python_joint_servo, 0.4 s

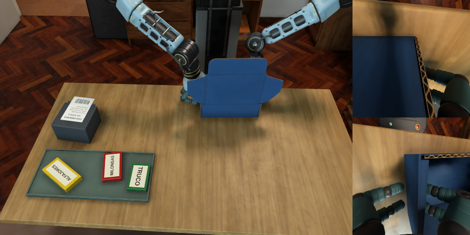R joints 83 35 -116 95 90 -47 -32, 447 -95 14, 0 26 -96, 0 96 26, 23, tips 19 -19 109, 19 19 109, -19 19 109, -19 -20 109. L joints 84 26 -125 108 41 -64 15, 450 102 7, 44 7 -90, -3 100 6, 7, tips 19 13 107, 19 -11 106, -19 -10 106, -19 12 106. Torso joints 714. Base. Camera 1279 -147 802, -69 -4 -73, -3 100 -2
right.servo_j([1.451, 0.618, -2.032, 1.659, 1.568, -0.821, -0.560])
right.gripper.move(0.023)
right.move_thumb(0.019, -0.019, 0.109)
right.move_index(0.019, 0.019, 0.109)
right.move_middle(-0.019, 0.019, 0.109)
right.move_ring(-0.019, -0.020, 0.109)
left.servo_j([1.462, 0.462, -2.175, 1.885, 0.719, -1.115, 0.263])
left.gripper.move(0.007)
left.move_thumb(0.019, 0.013, 0.107)
left.move_index(0.019, -0.011, 0.106)
left.move_middle(-0.019, -0.010, 0.106)
left.move_ring(-0.019, 0.012, 0.106)
torso.move(0.714)
base.move(0.000, 0.000, 0.000)

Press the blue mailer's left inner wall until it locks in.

right.servo_j([1.452, 0.614, -2.028, 1.651, 1.577, -0.828, -0.567])
right.move_thumb(0.019, -0.020, 0.109)
right.move_index(0.019, 0.020, 0.108)
left.servo_j([1.436, 0.446, -2.191, 1.852, 0.684, -1.104, 0.281])
left.gripper.move(0.008)
left.move_index(0.019, -0.011, 0.107)
left.move_middle(-0.019, -0.011, 0.107)
left.move_ring(-0.019, 0.010, 0.106)
torso.move(0.712)
